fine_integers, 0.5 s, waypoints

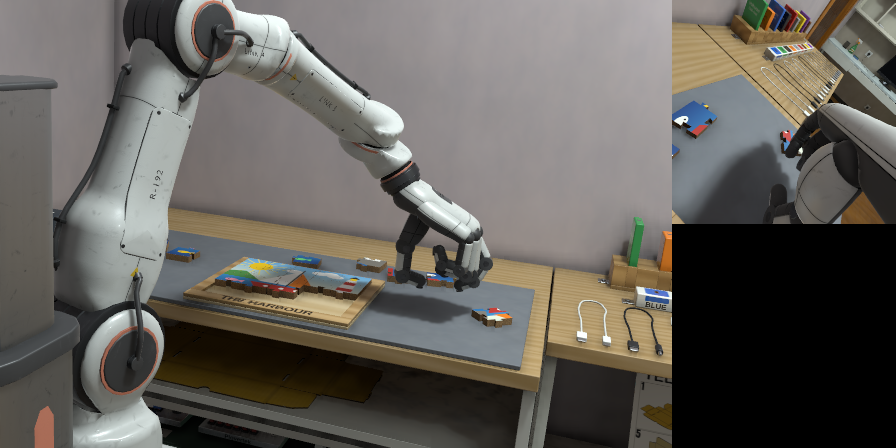R 589 -296 46, 1 0 -100, 23 -97 1, 27, tips 24 33 155, 23 101 157, 9 62 105, -14 57 94, -31 56 85. Base. Camera -592 -445 434, 93 27 -24, 29 -95 8
58885,-29597,4631,31145,3580,217,2719,2382,3290,15517,2326,10051,15673,925,6227,10492,-1388,5709,9362,-3054,5575,8471,0,0,0

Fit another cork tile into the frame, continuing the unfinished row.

59867,-36405,4412,30056,-8587,-64,2712,2381,3352,15519,2291,10128,15677,926,6225,10444,-1392,5693,9335,-3029,5585,8475,2,-4,1
